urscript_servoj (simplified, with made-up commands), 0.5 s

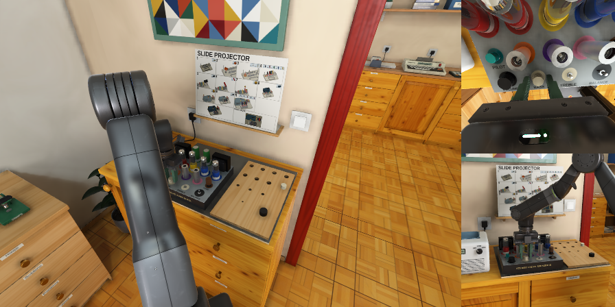R joints 0 48 72 0 59 50, 634 -61 83, 0 0 -100, -76 -65 0, 34. Torso joints 480. Base. Camera -86 -33 689, 75 -31 -58, -38 -92 0
servoj([-0.0059, 0.8426, 1.2628, 0.0026, 1.0345, 0.8727])
rq_move(175)
set_torso([0.480])
set_base([0.000, 0.000, 0.0000])

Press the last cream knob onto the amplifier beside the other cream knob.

servoj([0.0938, 0.7202, 1.2471, 0.0026, 1.1735, 0.7737])
set_base([0.000, 0.000, -0.0001])
